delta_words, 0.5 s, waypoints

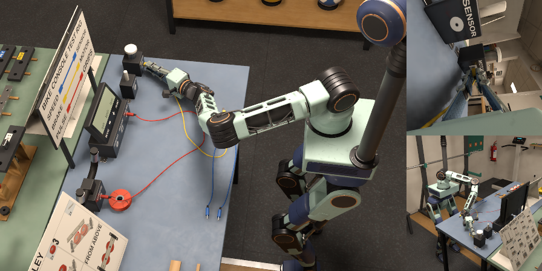R -268 1479 1401, -74 9 66, -11 -99 2, 11. Base. Camera 1523, -3 81 58, 100 4 0

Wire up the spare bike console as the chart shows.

R left 13 down 9 away 2 ccw 1 close 11 B500500500
